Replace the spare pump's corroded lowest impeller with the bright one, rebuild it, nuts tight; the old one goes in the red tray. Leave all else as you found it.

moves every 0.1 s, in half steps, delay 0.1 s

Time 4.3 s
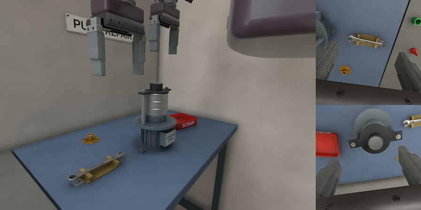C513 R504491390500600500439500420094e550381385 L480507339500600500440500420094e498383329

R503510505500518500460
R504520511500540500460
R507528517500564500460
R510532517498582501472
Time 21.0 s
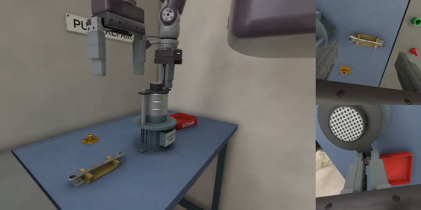C513 R508521401500600500428500570012e537400395 L480507339500600500440500420094e498383328

R503498501502382499500
R503498501502382499500
R501498502500380500500
R501498502500380500500
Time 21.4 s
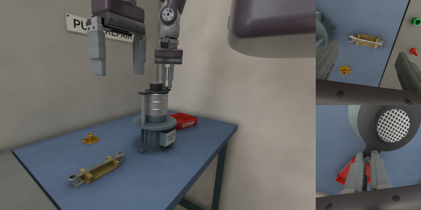C513 R509521401500600500401500489012e537400395 L480507339500600500440500420094e498383328

R501498502502382499500
R500498500503382501500
R500498500501380502500
R500498500500380500500
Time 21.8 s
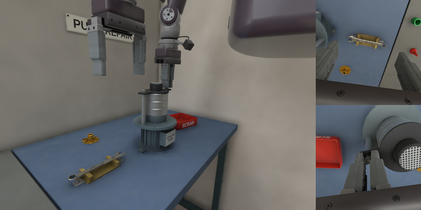C513 R509521401500600500446500416012e537400395 L480507339500600500440500420094e498383329

R500498500502382499500
R499498498501382502500
R499498498501382502500
R499498498503380501500
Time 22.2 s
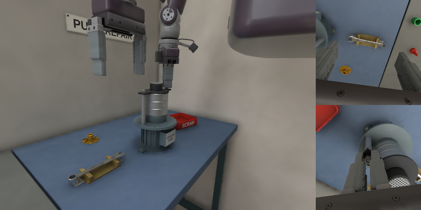C513 R509521402500600500531500405012e537400395 L480507339500600500440500420094e498383329

R499498498502382499500
R499498498503382501500
R500498496501380502500
R500498496500380500500
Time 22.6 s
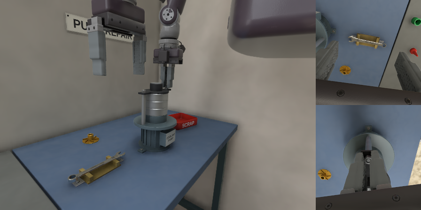C513 R509520402500600500593500464012e537400395 L480507339500600500440500420094e498383329

R500498496501382502500
R501498497500382500500
R502498496500380500500
R502498496500388500500
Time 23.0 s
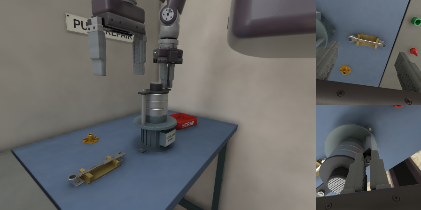C513 R508520402500600500587500550012e537400395 L480507339500600500440500420094e498383328

R502498496500430500500
hold
hold
hold
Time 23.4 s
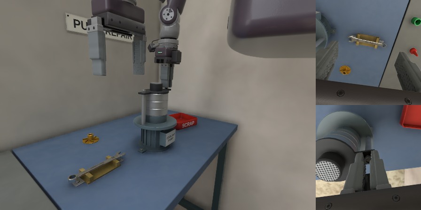C513 R508520402500600500558500581012e537399395 L480507339500600500440500420094e498383328

R502498499500500500500
hold
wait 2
R502498496498550501510
R502498496498600501509
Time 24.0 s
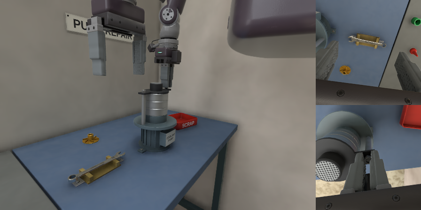C513 R508520402500600500562500579012e537400395 L480507339500600500440500420094e498383328

R502498496500618500500
R502498499500620500500
R503498501498620501500
R503498501498620501500
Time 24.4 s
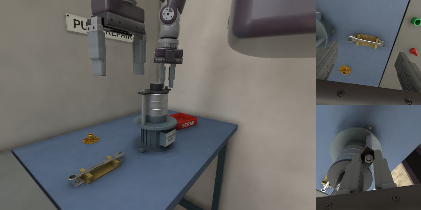C513 R508520401500600500600500503021e537400394 L480507339500600500440500420094e498383328

R503500501500620500500
R502500499500620500500
R502498499498620501500
R502498499498620501500
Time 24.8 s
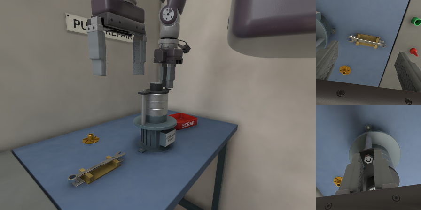C513 R508520401500600500565500424021e537400394 L480507339500600500440500420094e498383328

R503498498500620500500
R503498498500620500500
R503498501498620501500
R503498501498620501500
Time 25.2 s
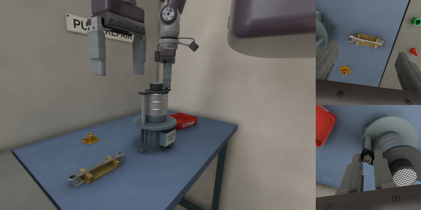C513 R508520401500600500481500402021e537400394 L480507339500600500440500420094e498383329

R502498499498620501500
R502500499500620500500
R502500499500620500500
R502498499498620501500
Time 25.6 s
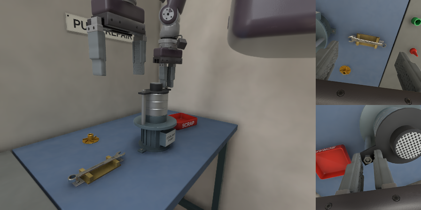C513 R508520401500600500411500453021e537400394 L480507339500600500440500420094e498383329

R503498501498620501500
R503498501500620500500
R502498499500620500500
R502498499501620502500
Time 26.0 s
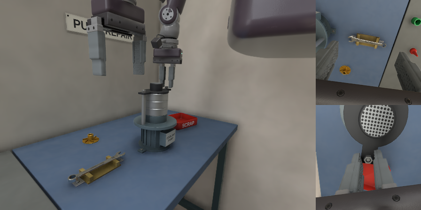C513 R508520401501600500408501540021e537400395 L480507339500600500440500420094e498383328

R502498499501620502500
R502500499498612501500
R503500501498570501500
R503498501500526500500
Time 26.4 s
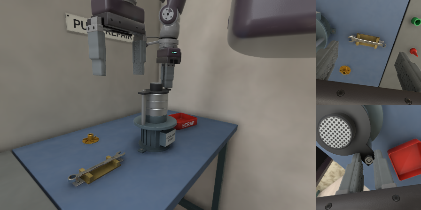C513 R508520401500600500468500595021e538400395 L480507339500600500440500420094e498383328

hold
hold
R502498499501492502488
R502498499500480500500
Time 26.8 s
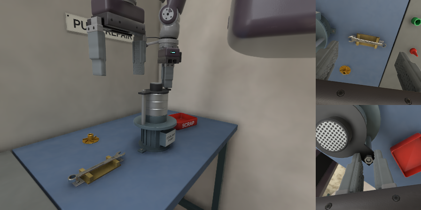C513 R508520401500600500472500596021e538400395 L480507339500600500440500420094e498383329

R502498499500442500500
R503498498500404500500
R503498498500386500500
R502498499500380500496
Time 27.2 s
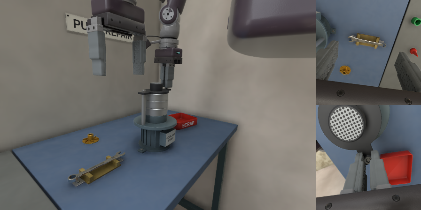C513 R508520401500600500429500570012e538400394 L480507339500600500440500420094e498383329

R502498499500380500500
R502498499502382499500
R502498499503382501500
R502498499500380500500
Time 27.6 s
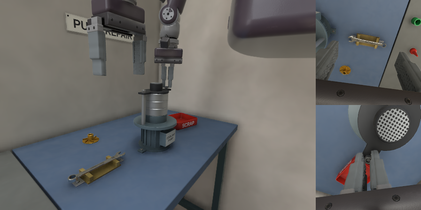C513 R509520401500600500401500489012e538400394 L480507339500600500440500420094e498383329

R500498500500380500500
R500498500500382500500
R500498500500382500500
R500498500501382502500
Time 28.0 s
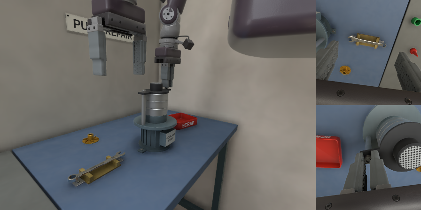C513 R509520401500600500446500416012e538400395 L480507339500600500440500420094e498383329

R499498498501382502500
R499498498503382501500
R499498498502380499500
R499498498500380500500
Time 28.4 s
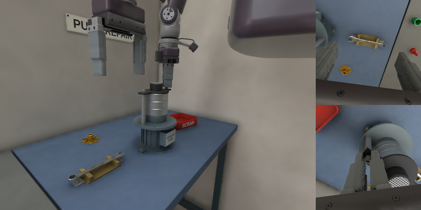C513 R509520402500600500531500405012e538400395 L480507339500600500440500420094e498383329

R499498498501382502500
R501498497501382502500
R500498496501382502500
R500498496501380502500
